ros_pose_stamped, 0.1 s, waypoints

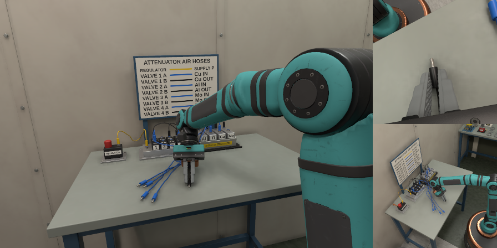R 563 119 18, -56 19 -81, 33 94 0, 11. Camera -80 308 380, 93 -27 -24, -29 -96 -4
pose: {position: {x: 0.5626, y: 0.1189, z: 0.0178}, orientation: {x: -0.162, y: -0.937, z: -0.050, w: 0.306}}
gripper: {position: 0.0108}

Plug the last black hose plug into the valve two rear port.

pose: {position: {x: 0.5657, y: 0.1196, z: 0.0538}, orientation: {x: -0.161, y: -0.938, z: -0.051, w: 0.304}}
gripper: {position: 0.0000}
